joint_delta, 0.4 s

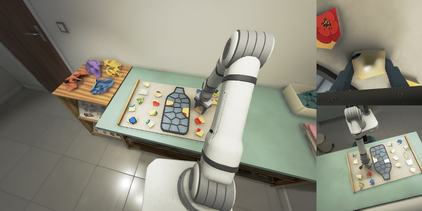R joints 10 41 112 0 27 40, 547 -89 28, 1 0 -100, -77 -63 0, 57. Torso joints 514. Base. Camera -1 156 739, 62 5 -79, 9 -100 0

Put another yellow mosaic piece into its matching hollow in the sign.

R500489504500507500482
